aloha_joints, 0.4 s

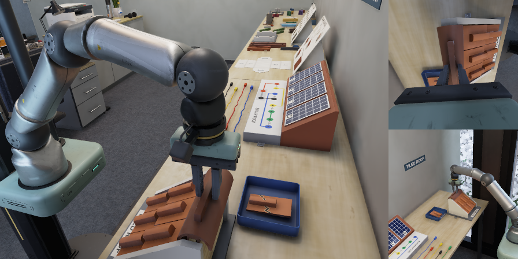R joints 2 40 -23 60 15 83 68, 651 -145 189, 0 0 -100, -100 0 0, 21. Torso joints 404. Camera 771 -515 542, -30 81 -49, 95 32 -6
[0.030, 0.699, -0.397, 1.046, 0.258, 1.440, 1.192, 0.19, 0.404]

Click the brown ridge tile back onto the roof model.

[0.031, 0.698, -0.397, 1.039, 0.258, 1.447, 1.192, 0.49, 0.404]
